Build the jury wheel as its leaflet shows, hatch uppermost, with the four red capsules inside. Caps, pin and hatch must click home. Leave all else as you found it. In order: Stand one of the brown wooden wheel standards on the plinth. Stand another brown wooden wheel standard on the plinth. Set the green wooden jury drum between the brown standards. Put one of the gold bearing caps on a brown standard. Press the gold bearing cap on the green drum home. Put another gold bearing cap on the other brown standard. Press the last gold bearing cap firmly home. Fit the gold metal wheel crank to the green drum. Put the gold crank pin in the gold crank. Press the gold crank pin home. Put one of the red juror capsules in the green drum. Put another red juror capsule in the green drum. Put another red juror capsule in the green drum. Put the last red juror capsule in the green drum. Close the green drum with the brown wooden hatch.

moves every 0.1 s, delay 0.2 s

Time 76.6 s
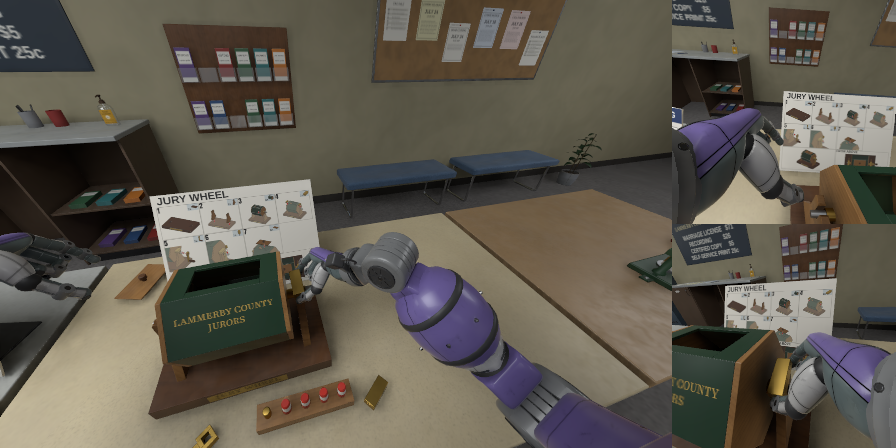C535 R480595330440578484473498596024t515522624i516578624m506545563r490543556e571596277 L399568315549581533554502416047t515496624i515411625m506457574r490460566e395583226 E485535

Rt500502500i500497500
Rt500499500i500501500
Rt500499500i500502500
Rt500499500i500502500
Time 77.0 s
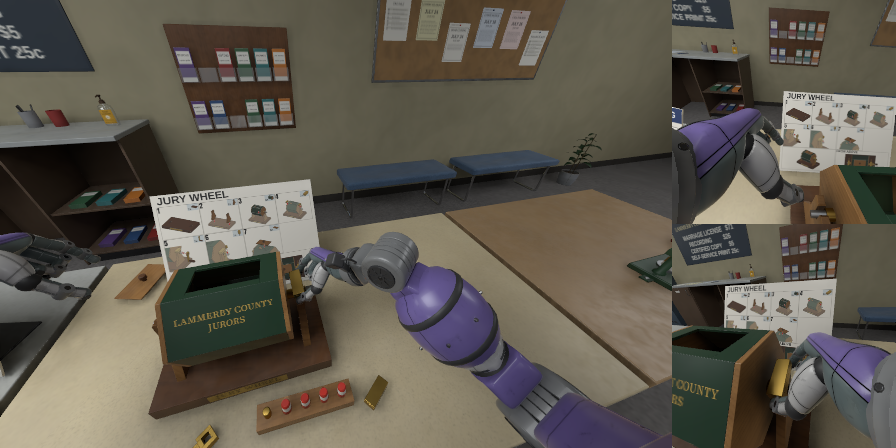C535 R480595330440578484473498596027t515519624i515579624m506545563r490543556e571596277 L399568315549581533554502416047t515496624i515411625m506457574r490460566e395583226 E485535

Rt500499500i500502500
Rt500490500i500508501m500499504r500499503
Rt500482500i500515501m500499506r500498506
Ri500515501m500500506r500498508
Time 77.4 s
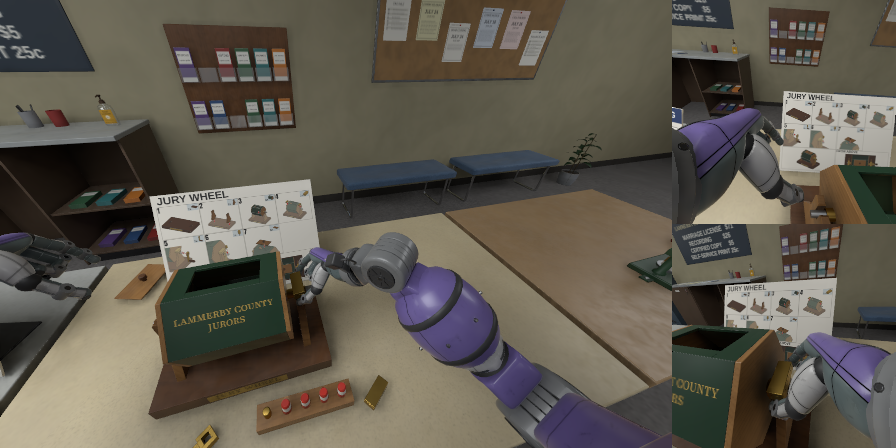C535 R480595330440578484473499596032t515516624i515583624m506544563r490542556e571596277 L399568315549581533554502416047t515496624i515411625m506457574r490460566e395583226 E485535

Rt500492500i500506500m500500506
Rt500499500i500498500m500500506r500500504
Rt500502500i500494500
Ri500496500
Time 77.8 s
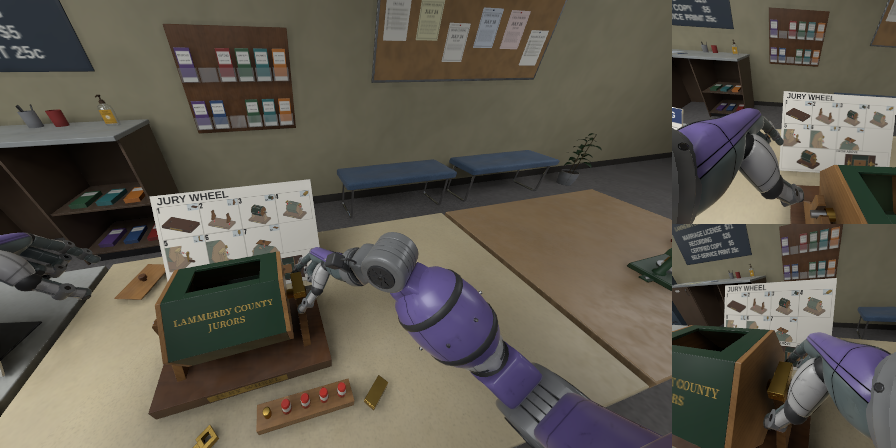C535 R480595330440578484473499596053t515501624i515596625m506544571r490540564e571596277 L399568315549581533554502416047t515496624i515411625m506457574r490460566e395583226 E485535

Rr500500501
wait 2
R500496500
R500488500499500499500
R499481501500500497500
